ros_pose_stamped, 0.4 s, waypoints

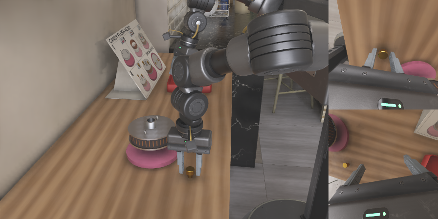R 521 -144 147, 33 9 -94, 25 -97 0, 110. L 535 261 26, 0 0 -100, 95 -33 0, 37. Base. Camera 629 941 562, -4 -89 -45, -100 7 -5
right_pose: {position: {x: 0.5214, y: -0.1436, z: 0.1474}, orientation: {x: -0.977, y: -0.125, z: -0.172, w: 0.023}}
right_gripper: {position: 0.1100}
left_pose: {position: {x: 0.5350, y: 0.2608, z: 0.0263}, orientation: {x: 0.814, y: 0.580, z: -0.001, w: 0.001}}
left_gripper: {position: 0.0366}
base: {forward: 0.0000, left: 0.0000, turn_left: 0.000}

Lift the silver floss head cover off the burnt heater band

right_pose: {position: {x: 0.5210, y: -0.1435, z: 0.1473}, orientation: {x: -0.977, y: -0.125, z: -0.172, w: 0.023}}
left_pose: {position: {x: 0.5368, y: 0.2585, z: 0.0590}, orientation: {x: 0.813, y: 0.582, z: 0.000, w: 0.002}}
left_gripper: {position: 0.0466}
base: {forward: 0.0002, left: 0.0000, turn_left: 0.000}
